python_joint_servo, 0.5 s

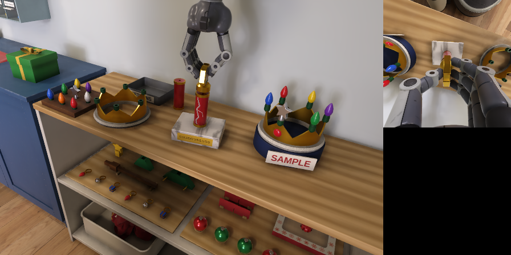R joints 34 60 38 72 -57 71 -116, 720 -150 1026, 0 0 -100, -25 97 0, 11, tips 0 -19 175, 30 16 178, 0 16 178, -30 16 177. Torso joints 916. Camera 48 -467 1287, 76 39 -53, 49 -87 6
arm.servo_j([0.598, 1.042, 0.659, 1.261, -0.991, 1.233, -2.029])
arm.gripper.move(0.011)
arm.move_thumb(0.000, -0.019, 0.175)
arm.move_index(0.030, 0.016, 0.178)
arm.move_middle(0.000, 0.016, 0.178)
arm.move_ring(-0.030, 0.016, 0.177)
torso.move(0.916)

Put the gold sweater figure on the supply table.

arm.servo_j([0.640, 0.984, 0.668, 1.308, -0.974, 1.246, -2.056])
arm.gripper.move(0.000)
arm.move_thumb(0.000, -0.009, 0.171)
arm.move_index(0.030, 0.010, 0.176)
arm.move_middle(0.000, 0.010, 0.176)
arm.move_ring(-0.030, 0.012, 0.176)
